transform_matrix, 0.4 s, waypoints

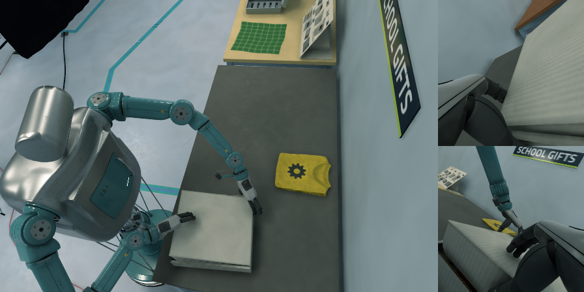R 375 -23 108, 25 47 -85, 81 39 45, 64, tips 16 4 124, 21 82 125, 4 84 125. L 619 116 47, 6 -11 -99, -70 70 -13, 96, tips 15 12 123, 21 -96 126, 4 -107 125. Base. Camera 755 -371 1230, -23 53 -82, 97 22 -13
right matrix: -0.537 0.807 0.247 0.375 0.795 0.386 0.468 -0.023 0.282 0.447 -0.849 0.108; gripper: 0.064; thumb: 0.016 0.004 0.124; index: 0.021 0.082 0.125; middle: 0.004 0.084 0.125
left matrix: -0.712 -0.699 0.065 0.619 -0.701 0.704 -0.114 0.116 0.034 -0.127 -0.991 0.047; gripper: 0.096; thumb: 0.015 0.012 0.123; index: 0.021 -0.096 0.126; middle: 0.004 -0.107 0.125
base: 0.000 0.000 0.000

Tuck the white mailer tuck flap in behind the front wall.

right matrix: -0.545 0.793 0.273 0.376 0.794 0.384 0.470 -0.022 0.268 0.473 -0.839 0.100; gripper: 0.048; thumb: 0.014 0.012 0.124; index: 0.021 0.083 0.125
left matrix: -0.717 -0.694 0.062 0.617 -0.696 0.709 -0.112 0.115 0.034 -0.123 -0.992 0.045; thumb: 0.015 0.013 0.122; index: 0.022 -0.093 0.127; middle: 0.004 -0.105 0.126
base: 0.000 0.001 -0.001
